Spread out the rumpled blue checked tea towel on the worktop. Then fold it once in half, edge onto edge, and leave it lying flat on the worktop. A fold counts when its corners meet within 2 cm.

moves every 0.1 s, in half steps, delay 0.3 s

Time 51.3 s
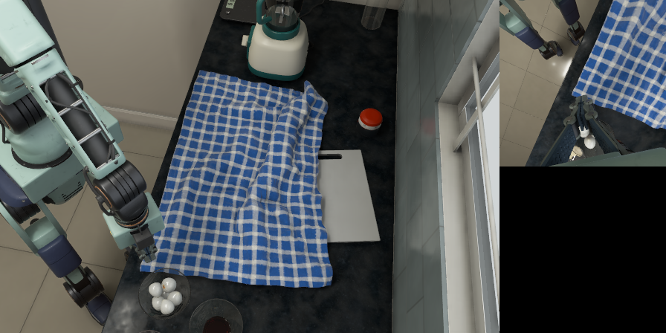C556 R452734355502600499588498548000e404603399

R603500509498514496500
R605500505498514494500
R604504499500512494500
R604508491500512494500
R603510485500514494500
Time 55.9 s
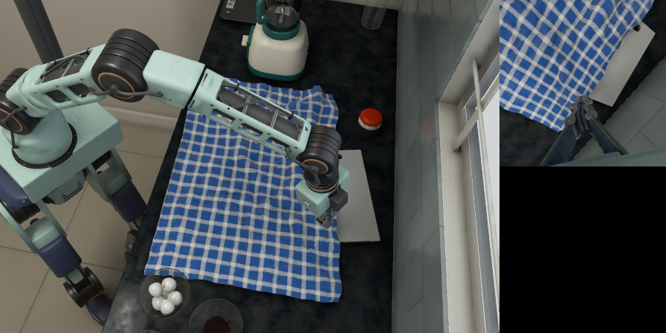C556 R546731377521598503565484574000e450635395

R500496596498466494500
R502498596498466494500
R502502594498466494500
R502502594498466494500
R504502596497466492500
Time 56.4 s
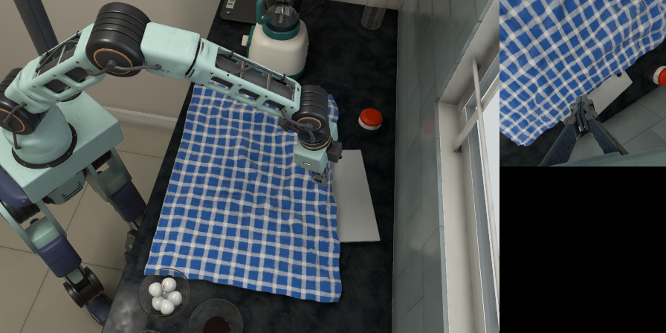C556 R546730404524597509537483591000e448629402

R509502598495466492500
R508504594495466492500
R510506596497464492500
R512508593495466490500
R513508597495466490500
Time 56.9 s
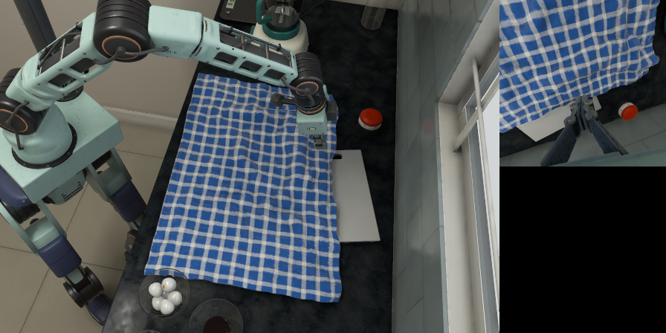C556 R548731431527595513504485599000e449629410

R515510597495466490500
R516510593495468490500
R516510593495468488500
R514510593495468488500
R514512589495468488500
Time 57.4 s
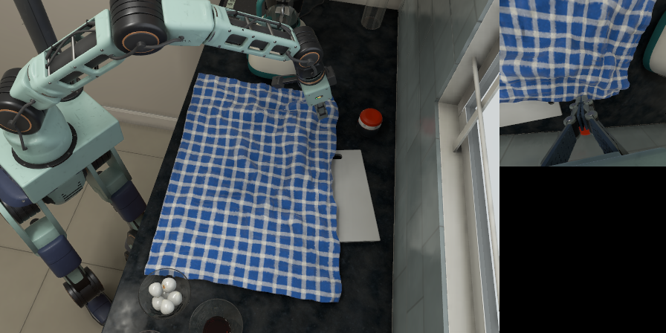C556 R552733457530594518471491595000e454634419

R515516581495470490500
R514524561497480492500
R515532541500490494500
R516542527
R517546519500498500500
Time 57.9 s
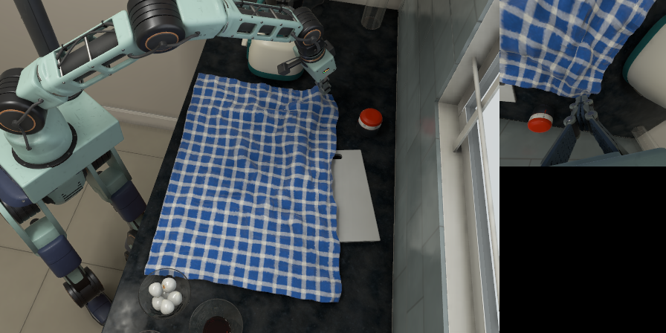C556 R556738480533592522445499584000e459643428

R515540511500500500500
R511532507
R506524506
R508518503
R514512501
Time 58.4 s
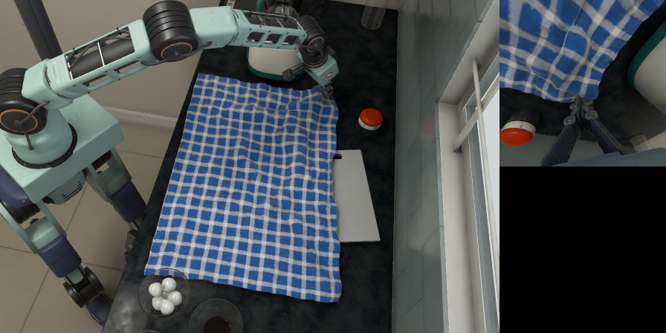C556 R560749485533592523444500583000e463653433

R524504500
R534506502
R538506501
R534506500
R528504500
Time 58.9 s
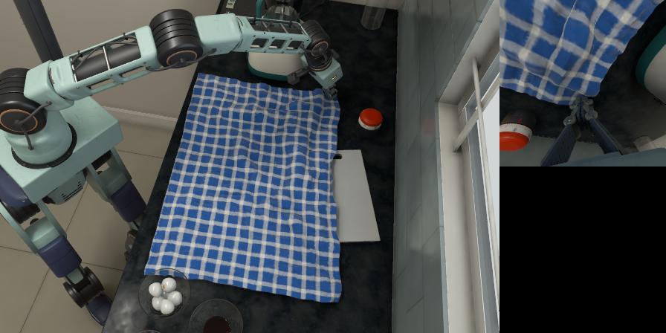C556 R566751485534591523444500583000e466660435

R512494497
R495482492500500500540
R483466487500500498540
R477458484500500498540
R477464486500500500533
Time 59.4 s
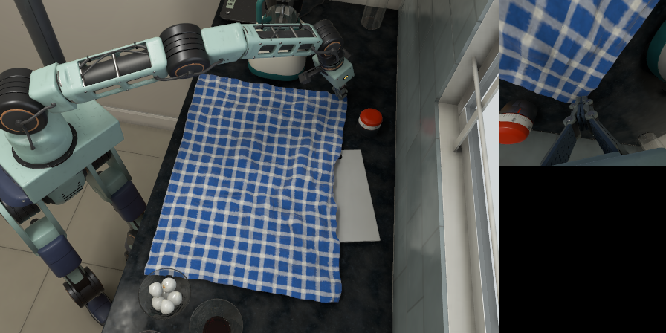C556 R570749485533592523444500583000e467667436

R483476489
R490488495
hold
hold
hold
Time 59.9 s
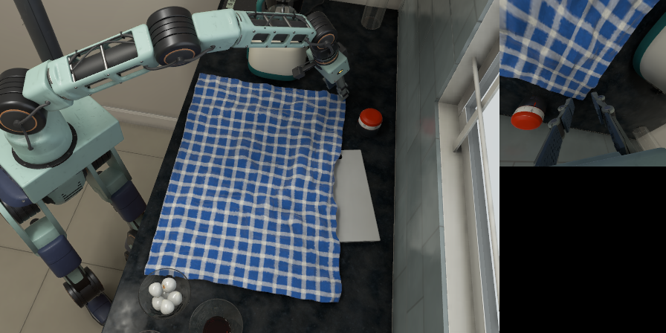C556 R565741482534591523444500583042e464654432

hold
R506510502
R510522501
R512530501
R514530501
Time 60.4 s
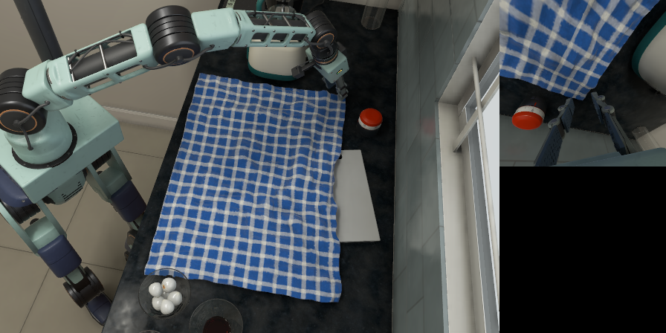C556 R566742482534591523444500583042e464655432

R512524501
R508520503
R506514504500500500500
R504514502
R504508502
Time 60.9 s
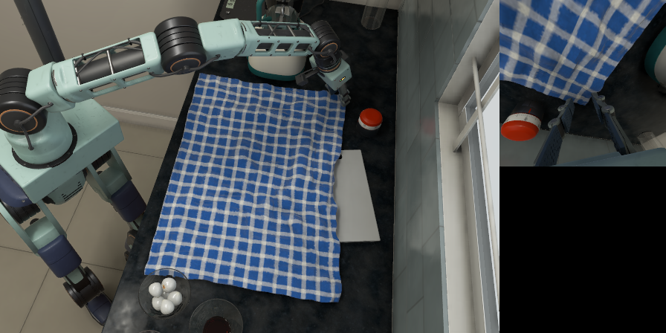C556 R569749482534591523444500583042e467663434

R500508500
hold
hold
R500510500500500500490
R500510500500500500490
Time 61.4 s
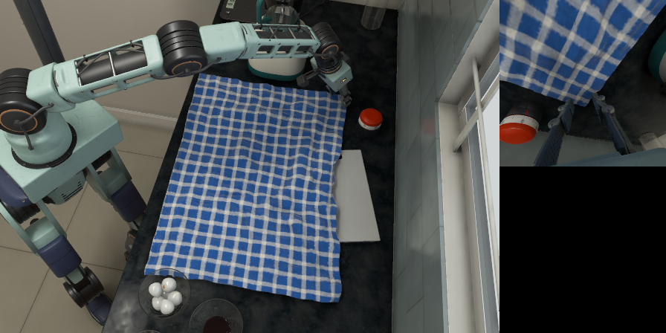C556 R569750483534591523444500583042e467664434

R500508500500500502490
R500508500498500502490
R498508500498500500490
R498508500500500500490
R500508498500500502490
R500508498500500502491
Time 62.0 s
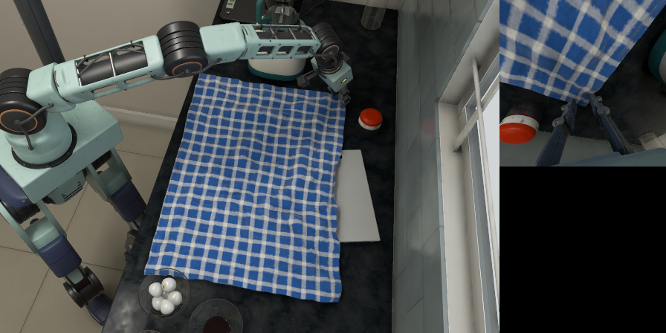C556 R570750483534591523444500583022e467664435

R498506500500500500494
hold
hold
hold
hold
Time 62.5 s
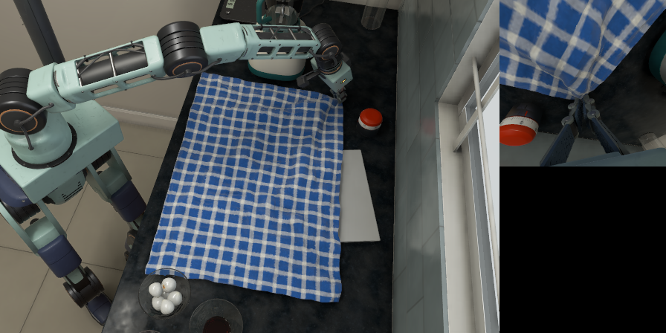C556 R569750483534591523444500583003e467664434

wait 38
R494494496
R487484493
R483468489500504500495
R479460487
R479464489500504500500
R485476493
R494488496
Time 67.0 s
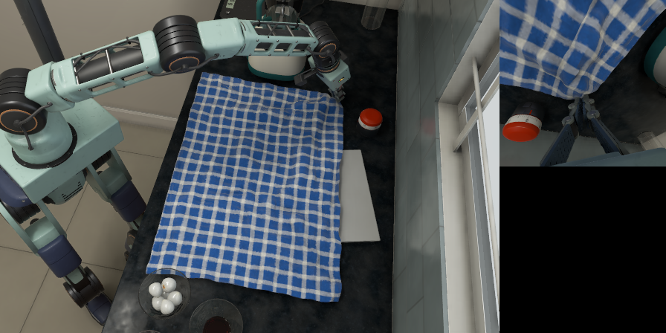C556 R567746481534591523445500584002e465655431

R498496498
hold
hold
Re504504496
Re507508487
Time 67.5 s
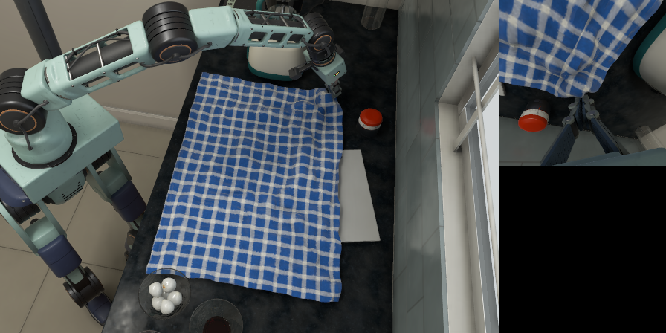C556 R564741479534591522446500584002e463651430

R500500500e508512473
Re512516471
Re512518471
Re510518473
Re510520473
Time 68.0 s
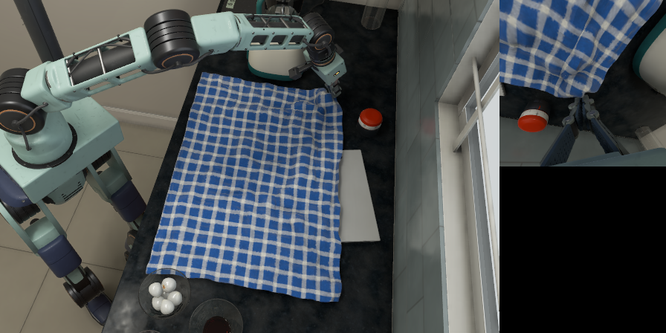C556 R564741480534591522446500584002e465653426

R498496500e508518473
R492486495500504500500e499496478
R479472489500508500500
R463454484498512498500
R448442475498516498500
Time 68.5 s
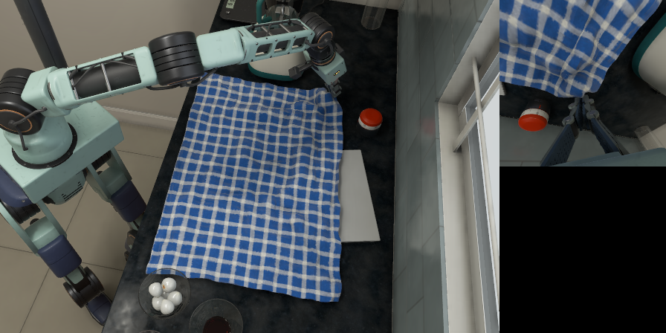C556 R563740479534591521447500585002e466656419

R432438472498520498500
R420442469498522500500
R410454470498524498500
R404466468498524498500
R402476471498522498500e416422504
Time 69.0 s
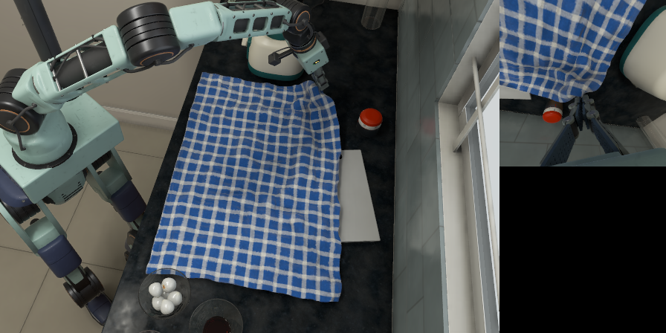C556 R548725473540590514462502592002e452633414

R400482473500522498500e416432510
R400492473498524498500e417442520
R400500475494524498500
R400510477490526499500
R400516477488528499500
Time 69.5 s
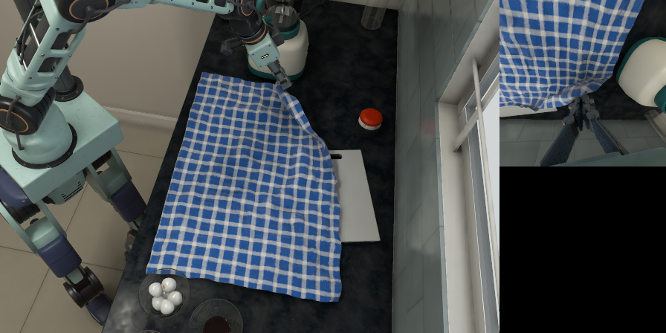C556 R520719465546589504483504598002e428611416

R400522477486528499500
R402526478486528499500
R404530478486528497500e483496519
R404532478488526495500e493500518
R412534480490524495500e507504520
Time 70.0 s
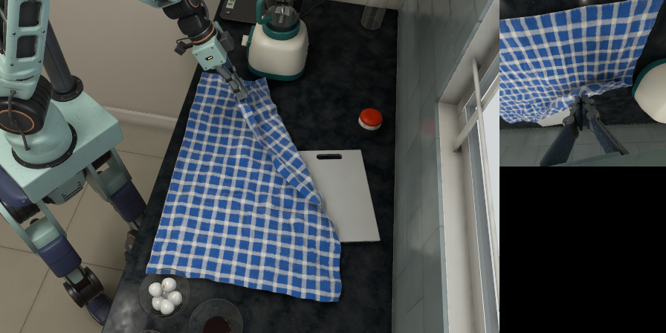C556 R493723458547586483508514599002e412604425

R425534483490522497500e517508521
R437536484492518499500e521512521
R445534488496514498500
R449534487498512500500
R451536487496510500500
